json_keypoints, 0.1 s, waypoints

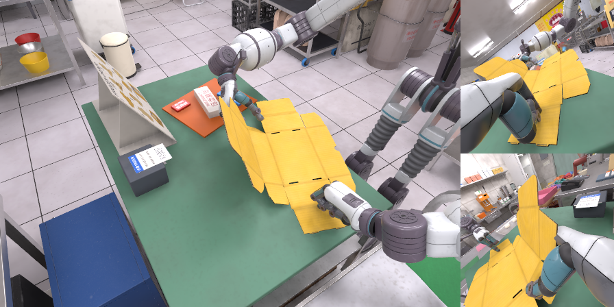R 626 -213 78, -38 70 -60, 91 39 -12, 50, tips 21 10 153, 22 106 154, 9 55 93. L 611 132 16, 3 -39 -92, -6 92 -39, 0, tips 30 -54 100, 25 -65 155, 9 -54 93. Base. Camera 1068 398 731, -35 -60 -72, -86 52 -1
{"right": {"points": [671.5, -296.9, 150.5, 593.8, -226.7, 82.3, 657.5, -199.1, 73.9], "thumb": [20.8, 10.1, 153.4], "index": [22.2, 106.3, 154.3], "middle": [8.6, 54.7, 92.7]}, "left": {"points": [607.2, 178.9, 126.4, 609.9, 141.7, 11.9, 611.2, 123.3, 19.7], "thumb": [29.9, -54.3, 100.2], "index": [24.9, -65.3, 155.1], "middle": [8.6, -54.2, 93.1]}, "base": [0.0, 0.0, 0.000]}

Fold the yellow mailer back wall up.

{"right": {"points": [692.0, -307.4, 134.4, 611.1, -230.9, 77.4, 675.4, -207.7, 60.8], "thumb": [22.5, 10.1, 153.4], "index": [22.7, 105.7, 154.7], "middle": [8.5, 53.9, 93.5]}, "left": {"points": [608.0, 181.0, 106.6, 610.8, 147.4, -9.0, 612.1, 128.8, -1.8], "thumb": [29.8, -54.5, 100.2], "index": [26.9, -52.5, 150.2], "middle": [8.8, -53.9, 94.3]}, "base": [-0.3, 0.0, 0.000]}
